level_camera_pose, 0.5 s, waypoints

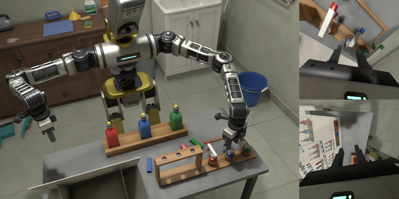R -462 819 714, 1 100 0, -52 0 86, 34. L 319 980 760, 2 100 -3, 77 0 64, 45. Base. Camera 1101, -4 67 74, 100 6 0
R384705428501600500448500586034 L580745440502600497577500564045 B500500500

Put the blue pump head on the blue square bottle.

L580751440502600497577500564045
